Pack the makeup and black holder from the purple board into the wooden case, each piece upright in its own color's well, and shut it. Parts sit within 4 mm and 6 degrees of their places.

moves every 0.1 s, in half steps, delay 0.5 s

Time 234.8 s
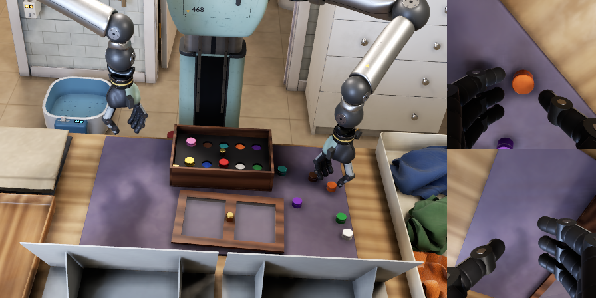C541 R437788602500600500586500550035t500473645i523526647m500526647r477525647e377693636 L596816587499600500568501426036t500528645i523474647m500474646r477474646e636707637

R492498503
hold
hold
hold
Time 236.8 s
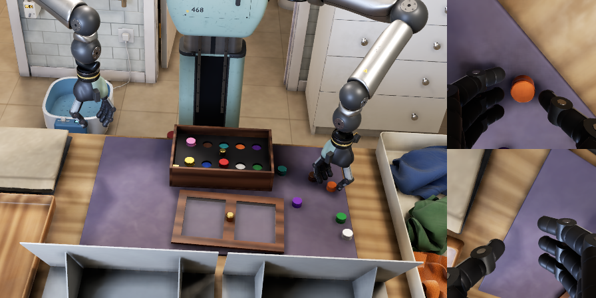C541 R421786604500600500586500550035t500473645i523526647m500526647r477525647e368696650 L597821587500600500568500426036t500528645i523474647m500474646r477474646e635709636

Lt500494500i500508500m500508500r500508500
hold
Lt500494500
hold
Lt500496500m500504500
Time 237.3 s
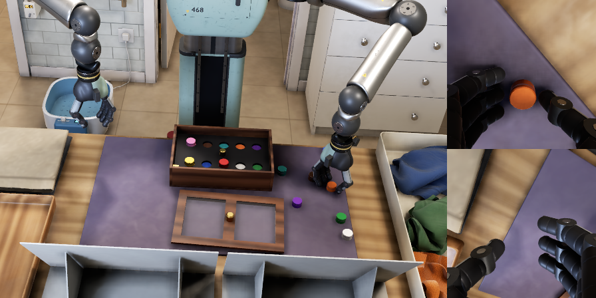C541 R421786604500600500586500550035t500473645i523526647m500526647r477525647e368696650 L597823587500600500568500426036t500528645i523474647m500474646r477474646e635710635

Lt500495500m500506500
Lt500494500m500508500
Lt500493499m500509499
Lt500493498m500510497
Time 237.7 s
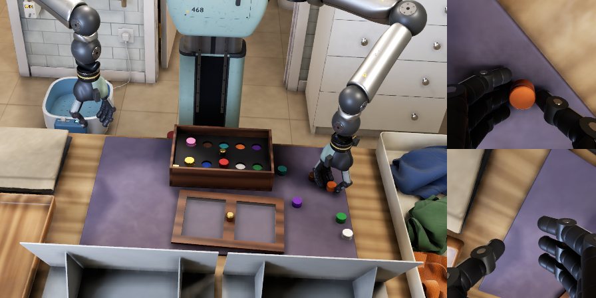C541 R421786604500600500586500550035t500473645i523526647m500526647r477525647e368696650 L597823587500600500568500426024t500522645i523482647m500480647r477482646e635710635

Lt500493497m500510496
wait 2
L500476503
L494450505500498500500
L474436515500490500500
L451432524499484498500
L431440534499478498500
L414450539500474500500
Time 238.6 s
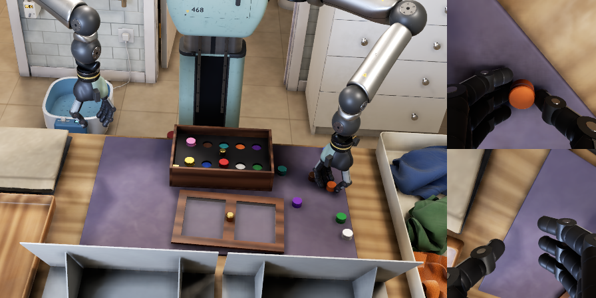C541 R421786604500600500586500550035t500473645i523526647m500526647r477525647e368696650 L597823588500600501568500426023t500521645i523482647m500481648r477482646e635709636

L406462545502472499500e470480460
L403472548502470499500e456482448
L399478548501468502500e445488444
L402484549501468502500
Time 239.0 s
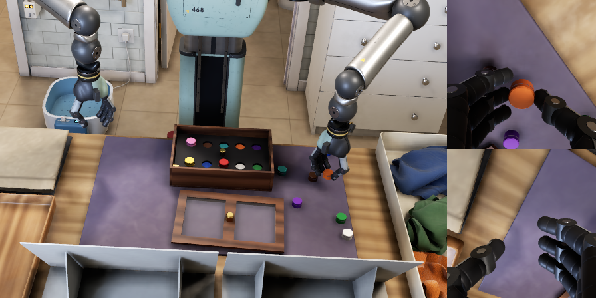C541 R421786604500600500586500550035t500473645i523526647m500526647r477525647e368696650 L589810591501600500574499432023t500521645i523482647m500481648r477482646e636705636

L400490550500468500500
L400498550500468500500e412482433
L400506547501468502500e405482436
L406512545501470502500e404502445
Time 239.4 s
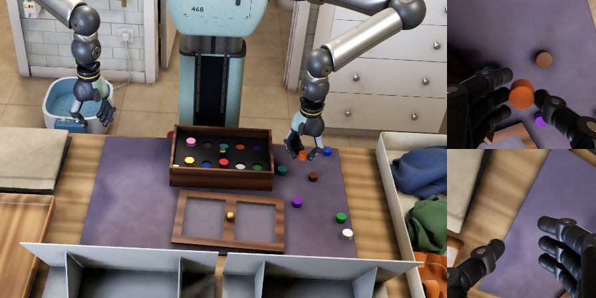C541 R421786604500600500586500550035t500473645i523526647m500526647r477525647e368696650 L568802600501600500587499450023t500521645i523482647m500481648r477482646e627701626

L420522540501474502500
L437530532498480501500
L464534519498488501500
L486536511501494502500
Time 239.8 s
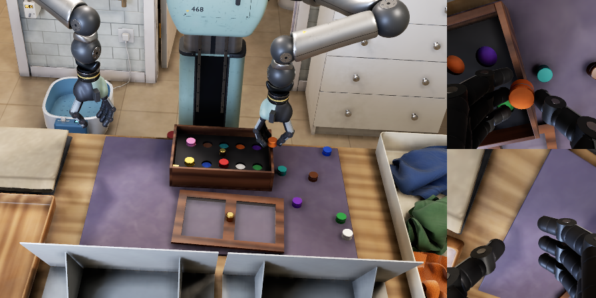C541 R421786604500600500586500550035t500473645i523526647m500526647r477525647e368696650 L546801610501600500596499472023t500521645i523482647m500481648r477482646e608699612

L498522504
hold
R502498503
hold
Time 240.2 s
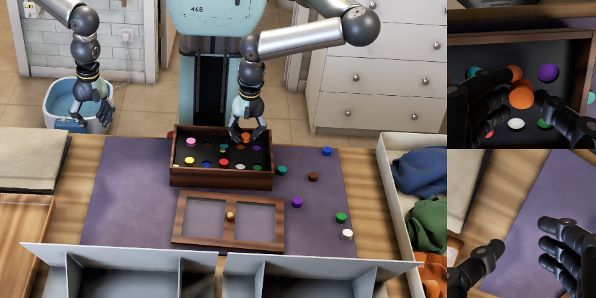C541 R421786604500600500586500550035t500473645i523526647m500526647r477525647e368696650 L529806618501600500599499488023t500521645i523482647m500481648r477482646e592705604

hold
L503500500
L504502499
L504504502
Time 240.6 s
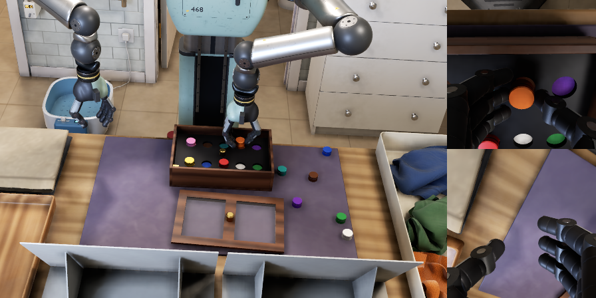C541 R421786604500600500586500550035t500473645i523526647m500526647r477525647e368696650 L528811618500600501600500490023t500521645i523482647m500481648r477482646e592707604

L502506503
L501506502
L501506502
L502506503
L502504503
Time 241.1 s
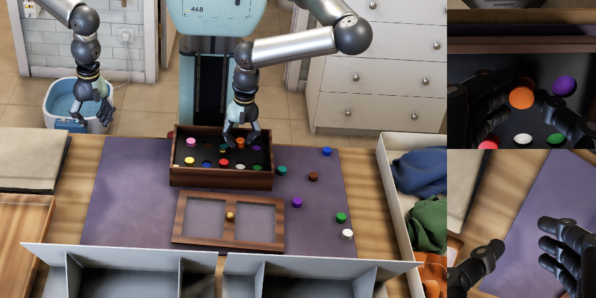C541 R421786604500600500586500550035t500473645i523526647m500526647r477525647e368696650 L529811618500600501600500490023t500521645i523482647m500481648r477482646e592708604

hold
Lt500500499m500502499
Lm500503498
Lt500499499m500504497
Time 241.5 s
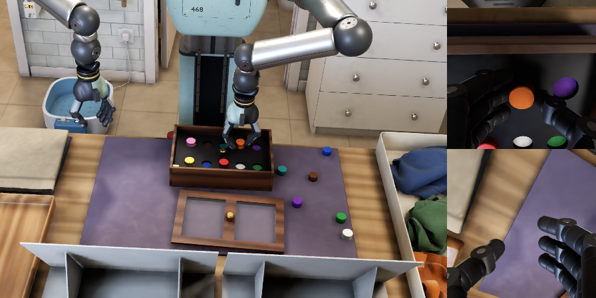C541 R421786604500600500586500550035t500473645i523526647m500526647r477525647e368696650 L528812618500600501600500490023t500521645i523482647m500481648r477482646e592709604

Lt500497499m500506497
Lt500495499m500507497
L503500500t500494499m500508498
hold
L504500502
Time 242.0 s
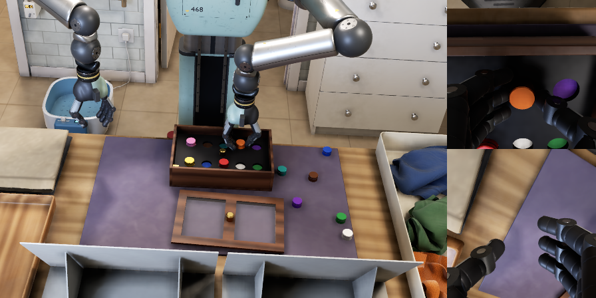C541 R421786604500600500586500550035t500473645i523526647m500526647r477525647e368696650 L529813618500600501600500490024t500523645i523482647m500481647r477482646e592709604

Lt500498500m500502501
Lm500503501
Lt500498500m500505501
L501502502t500498500m500503500
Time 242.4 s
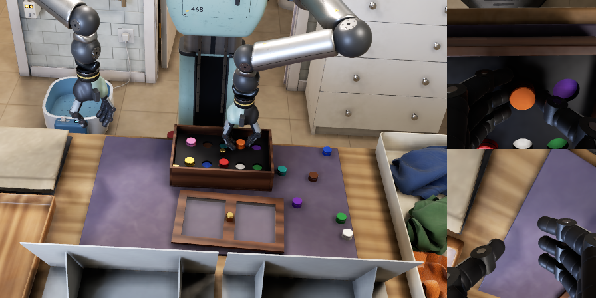C541 R421786604500600500586500550035t500473645i523526647m500526647r477525647e368696650 L529813618500600501600500490023t500522645i523482647m500481646r477482646e592709604

Lt500499499m500500499
Lt500500499i500499500m500499499r500499500
Lm500498499
Lt500501500i500498500m500498500r500498500
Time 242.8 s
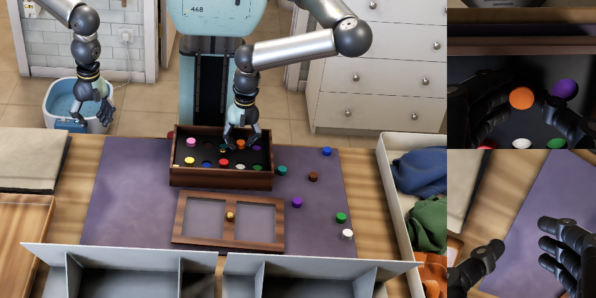C541 R421786604500600500586500550035t500473645i523526647m500526647r477525647e368696650 L529813618500600501600500490024t500522645i523482647m500480647r477482646e592709604

Lt500502500i500498500m500498500r500498500
L502498503t500506500i500494500m500494500r500494500
L502494503t500507500i500493500m500493500r500494500
L501482502t500505500m500495500
L503468500t500501500m500499500r500497500
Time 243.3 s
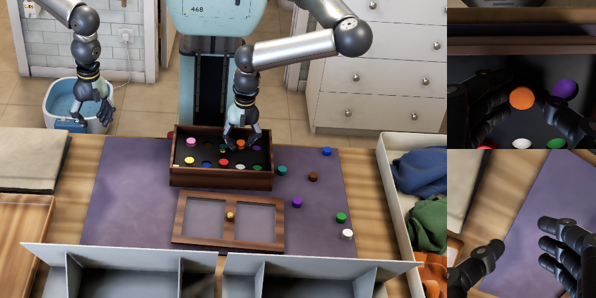C541 R421786604500600500586500550035t500473645i523526647m500526647r477525647e368696650 L529813618500600501600500490026t500523645i523481647m500479646r477481646e592709604

L512458493500504500500
L527454480500508500500
L547462460500514500500e552460526
L568474441500522500500
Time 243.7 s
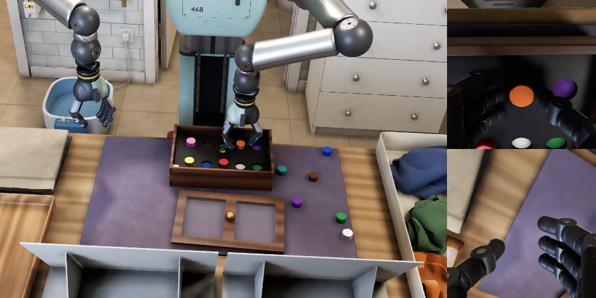C541 R421786604500600500586500550035t500473645i523526647m500526647r477525647e368696650 L529811618500600501600500490037t500528645i523475647m500473647r477476646e593708604

L580486430500528500500
L586498425500530500500
L588508424500530500500
L586514425498530501500e544500532
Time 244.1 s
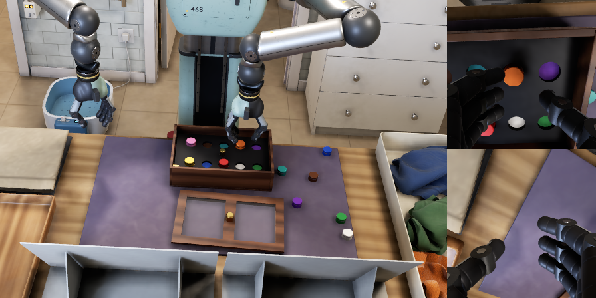C541 R421786604500600500586500550035t500473645i523526647m500526647r477525647e368696650 L534803613500600501599500484037t500528645i523474647m500474647r477474646e600700607

L585516424498530501500
L586518425499530498500
L586524425499530498500
L586526425498530501500
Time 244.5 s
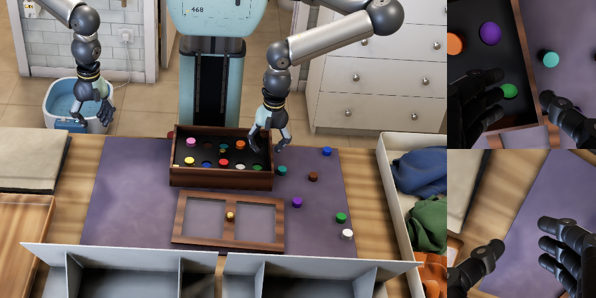C541 R421786604500600500586500550035t500473645i523526647m500526647r477525647e368696650 L553802597500600501593500463037t500528645i523474647m500474647r477474646e615699616

L585526426498530501500
L582528429498530501500
L576528431498528501500
L567526440499524498500e481526482
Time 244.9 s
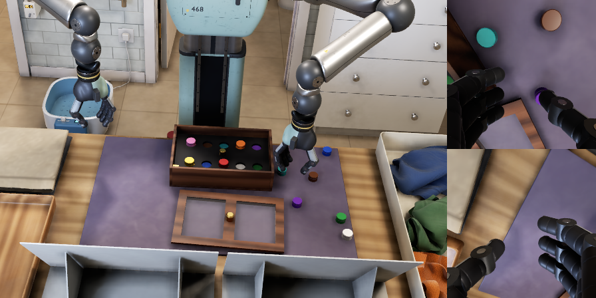C541 R421786604500600500586500550035t500473645i523526647m500526647r477525647e368696650 L571806580500600501583500444037t500528645i523474647m500474647r477474646e621699621

L554522452499520498500e485526484
L544520465497514500500e487532490
L526512478497508500500e494524492
L511504494500504500500
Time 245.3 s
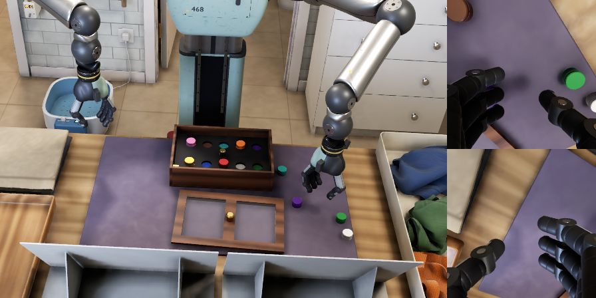C541 R421786604500600500586500550035t500473645i523526647m500526647r477525647e368696650 L590812564499600501569501427037t500528645i523474647m500474647r477474646e621703620

hold
L500500503
hold
L501502502
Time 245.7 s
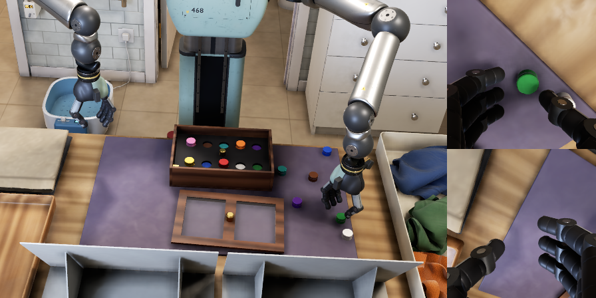C541 R421786604500600500587500550035t500473645i523526647m500526647r477525647e368697650 L600817556500600500560500420037t500528645i523474647m500474647r477474646e619709618

L501510502
L500518503
L500524503
L501524504
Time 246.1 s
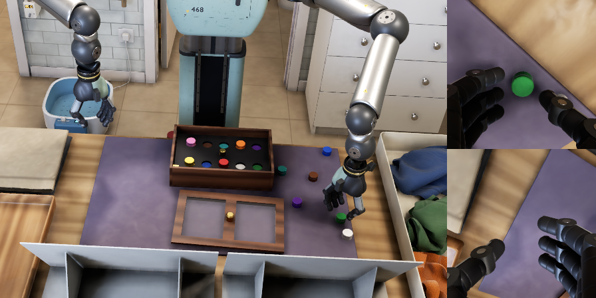C541 R421786604500600500586500550035t500473645i523526647m500526647r477525647e368696650 L600817555500600500560500420037t500528645i523474647m500474647r477474646e619709618

L501518502
L501510502497500500500
hold
hold
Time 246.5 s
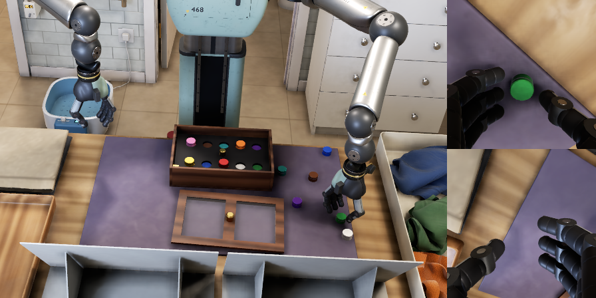C541 R421786604500600500586500550035t500473645i523526647m500526647r477525647e368696650 L600820555500600500560500420037t500528645i523474647m500474647r477474646e618711617

hold
hold
hold
L498498501
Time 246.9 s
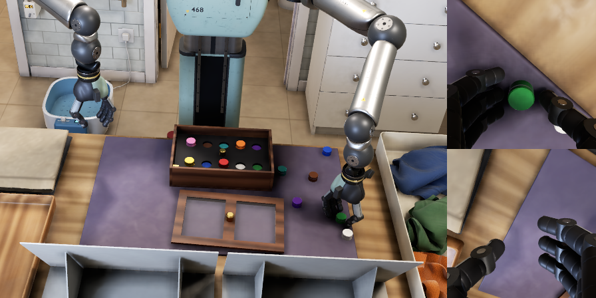C541 R421786604500600500586500550035t500473645i523526647m500526647r477525647e368696650 L600823556500600499560499420037t500528645i523474647m500474647r477474646e618713617

hold
hold
L500498503
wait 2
Lt500493500i500508500m500508500r500508500
hold
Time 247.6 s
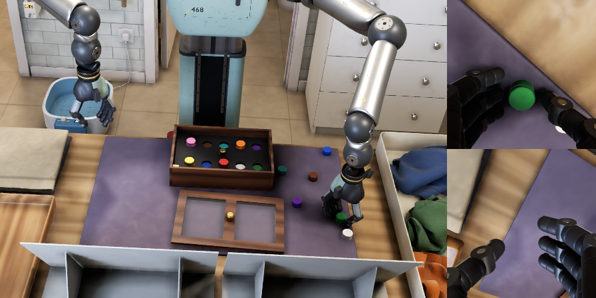C541 R421786604500600500586500550035t500473645i523526647m500526647r477525647e368696650 L600823555500600499560499420037t500528645i523474647m500474647r477474646e618713617

Lm500507500
hold
Lt500497500m500505500
Lt500495500m500507499
Lt500494500m500509499
Lt500493499m500510497
Lt500493498m500511496
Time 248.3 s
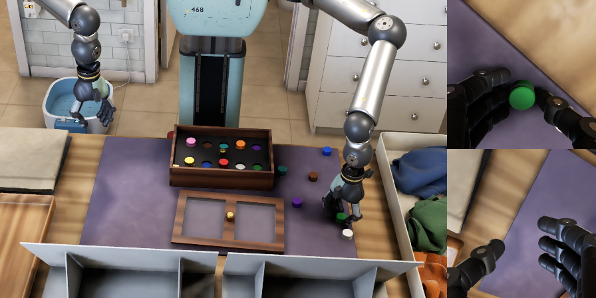C541 R421786604500600500586500550035t500473645i523526647m500526647r477525647e368696650 L600823555500600499560499420025t500523645i523482647m500480647r477482646e618713617

Lt500492497
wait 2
L495474506
L487450512
L465434526500502500500
L441432544500504500500
L420438557500506500500
L411446564502506499500e498470501
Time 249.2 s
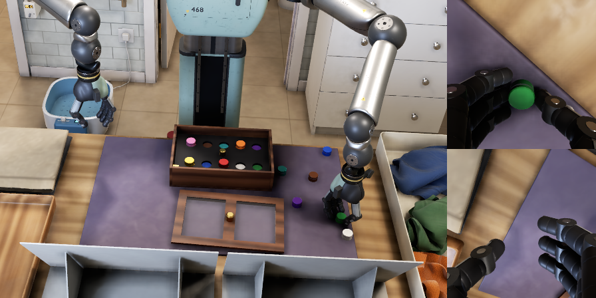C541 R421786604500600500586500550035t500473645i523526647m500526647r477525647e368696650 L600823556500600500560500420023t500521645i523482647m500480647r477482646e618712618

L406454568502504499500e487472492
L403464568500504500500e484478489
L403472570501506502500
L403478570501506502500
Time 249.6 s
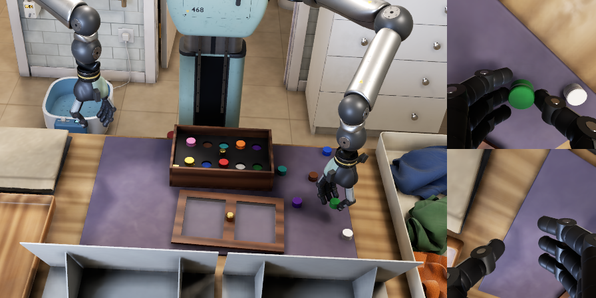C541 R421786604500600500586500550035t500473645i523526647m500526647r477525647e368696650 L592811561500600499558499419023t500521645i523482647m500480647r477482646e622706621

L401490572503506500500
L404504569502506499500
L420524557500504500500
L442540543501502502500
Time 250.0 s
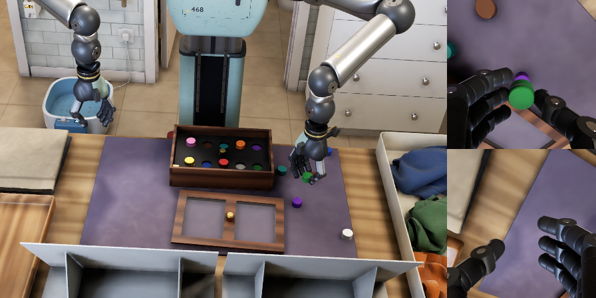C541 R421786604500600500586500550035t500473645i523526647m500526647r477525647e368696650 L569801576500600499555499416023t500521645i523482647m500480647r477482646e620699620

L468548527501502502500e470528480
L488546514e480522487
L499528506e494514495
Le500508500
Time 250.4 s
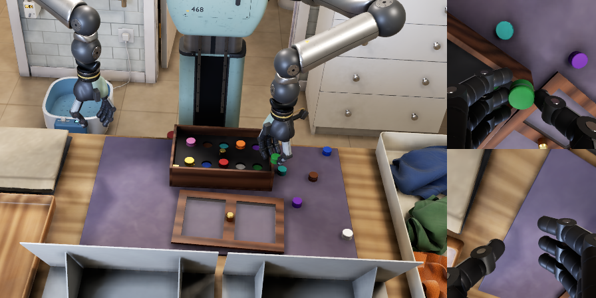C541 R421786604500600500586500550035t500473645i523526647m500526647r477525647e368696650 L547800591501600500551499414023t500521645i523482647m500480647r477482646e609701612

L501500502
hold
hold
L503504500
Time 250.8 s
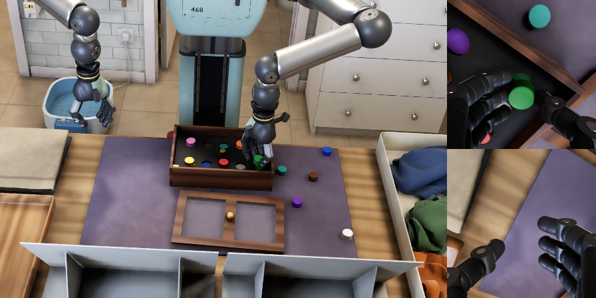C541 R421786604500600500586500550035t500473645i523526647m500526647r477525647e368696650 L541810596501600500550500414023t500521645i523482647m500480647r477482646e604706609

L502506499
L502508499
L501508502
L501506502
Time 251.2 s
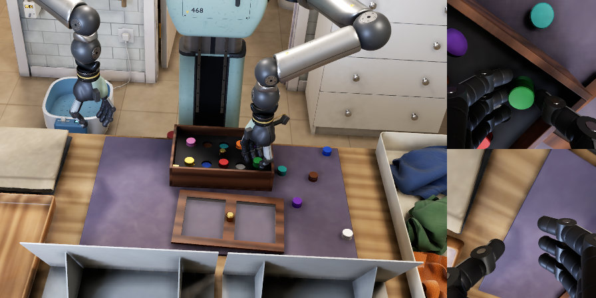C541 R421786604500600500586500550035t500473645i523526647m500526647r477525647e368697650 L541810596500600500550500414023t500521645i523482647m500480647r477482646e605706609

L501504502
hold
Lt500500499m500503499
Lm500505498
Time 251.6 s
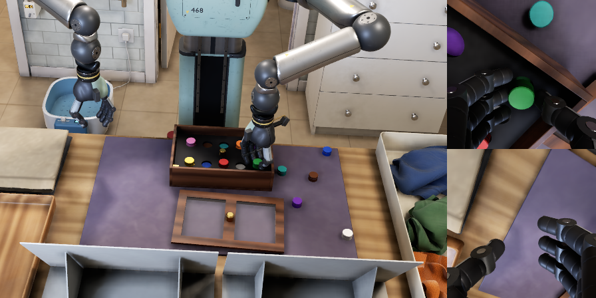C541 R421786604500600500586500550035t500473645i523526647m500526647r477525647e368697650 L541812595501600500550500414023t500521645i523482647m500480647r477482646e604707609

Lm500506498
Lt500498499m500508497
Lt500497499m500509497
Lt500495499m500509497
hold
Lt500505500i500494500m500493500r500493500
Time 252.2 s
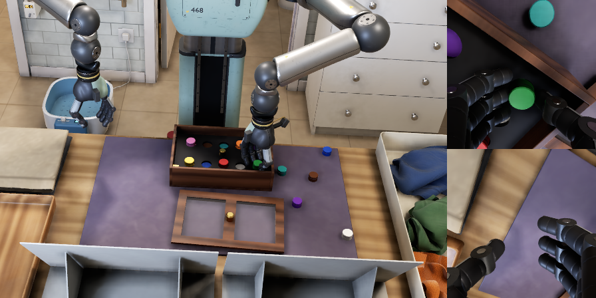C541 R421786604500600500586500550035t500473645i523526647m500526647r477525647e368697650 L541813595500600500550500414024t500523645i523482647m500481647r477482646e604708609

Lt500508500m500491500
Lt500511499m500491499
Lt500511499i500497500m500495500
Li500496500m500501500
Lt500498501i500495500m500503501r500499501
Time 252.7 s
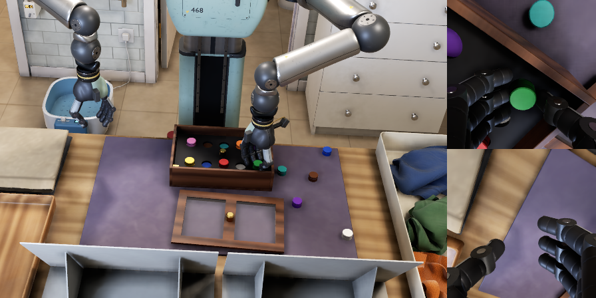C541 R421786604500600500586500550035t500473645i523526647m500526647r477525647e368697650 L541813595501600500550500414024t500523645i523482647m500481646r477482646e604708609

Lt500491501i500495500
Lm500503500
Li500501500m500504500
Li500503500m500505499
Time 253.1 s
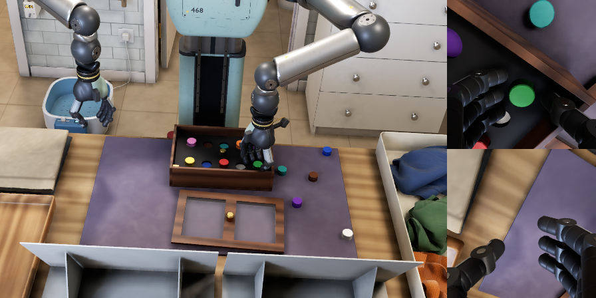C541 R421786604500600500586500550035t500473645i523526647m500526647r477525647e368697650 L541813595501600500550500414042t500533644i523477646m500473646r477476646e604708609

Lt500497500m500501500
Lt500496500m500499500
Li500501500
L502492503i500501500
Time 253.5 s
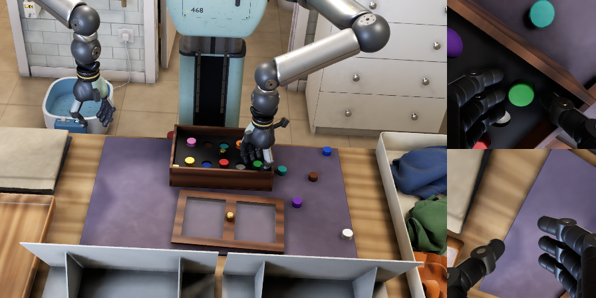C541 R421786604500600500586500550035t500473645i523526647m500526647r477525647e368697650 L541813595500600500550500414033t500527645i523472647m500476647r477475647e604708609

L504468502
L510448503500506500500
L527444502500516500500r500501499
L548454504500528500500
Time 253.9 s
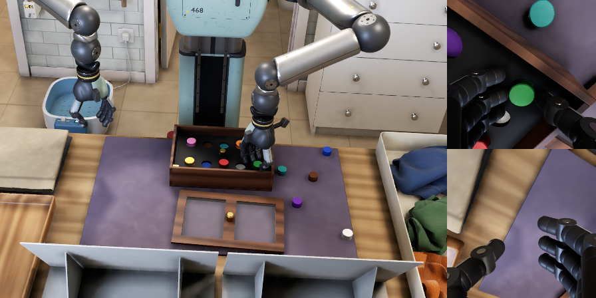C541 R421786604500600500586500550035t500473645i523526647m500526647r477525647e368697650 L541813595500600500550500414027t500522645i523475646m500478646r477475647e604708609

L565476504500540500500e551476534
L578498504500546500500e561488542
L581516504500548500500e557502542
L580526503500548500500e555510544
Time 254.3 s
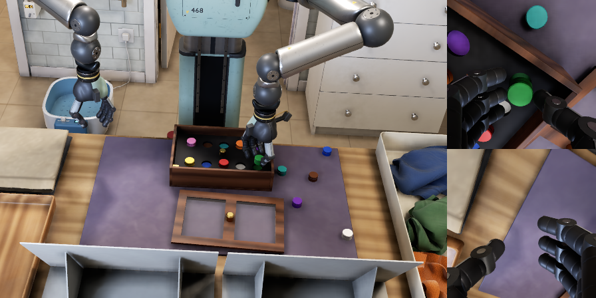C541 R421786604500600500586500550035t500473645i523526647m500526647r477525647e368697650 L542805595500600500547500412027t500521645i523475646m500477646r477475647e606704610

L575530504500548500500e548514541
L576534505500550500500e547514542
L576540505500550500500e545518544
L571542504500544500500e536522538
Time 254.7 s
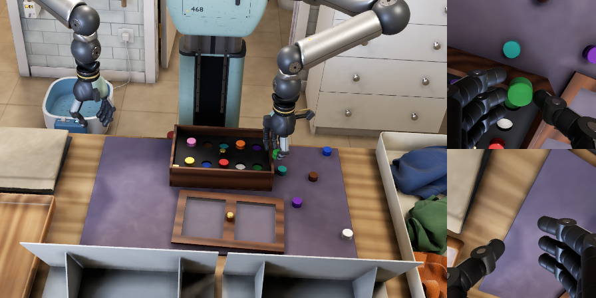C541 R421786604500600500586500550035t500473645i523526647m500526647r477525647e368696650 L559803596500600500515500401027t500521645i523475646m500477646r477476646e620700620

L557538502500534500500e527524530
L538526504500524500500e518526521
L518514504
L504502502498504501500
